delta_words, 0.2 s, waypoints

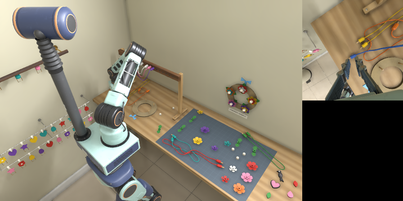R -324 1046 1276, -8 99 14, 87 0 49, 20. Base. Camera 1123, -5 65 76, 100 7 0

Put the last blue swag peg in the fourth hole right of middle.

R left 6 down 5 near 2 tipnear 2 ccw 36 tipright 2 B500501500
